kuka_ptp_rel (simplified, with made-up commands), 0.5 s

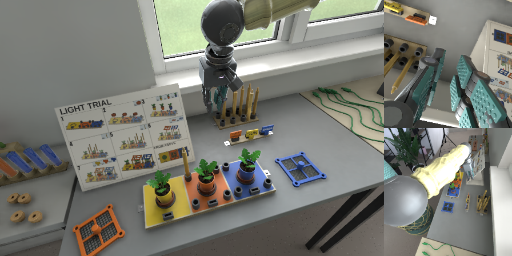R joints 111 33 64 97 -89 -73 88, 829 -121 202, 23 -10 -97, 43 90 0, 20. Torso joints 599. Base. Camera 491 210 517, 61 -44 -66, -64 -77 -8

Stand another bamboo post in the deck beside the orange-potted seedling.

PTP_REL {A1 -1.15, A2 5.56, A3 -1.27, A4 -5.99, A5 -0.28, A6 1.36, A7 -11.17}
